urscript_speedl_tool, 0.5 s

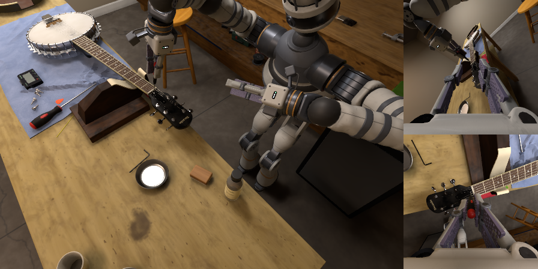R -142 475 583, -23 97 6, -47 -16 87, 13. L 93 453 488, -81 17 56, 47 75 46, 35. Camera 670, 0 81 58, 100 0 0

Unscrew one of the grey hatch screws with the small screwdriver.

speedl(in_tool([-0.003, 0.001, -0.001, 0.00, 0.00, 2.04]), a=5) # right
rq_move(255) # right
speedl(in_tool([0.000, 0.000, 0.000, 0.00, 0.00, 0.00]), a=5) # left
rq_move(181) # left
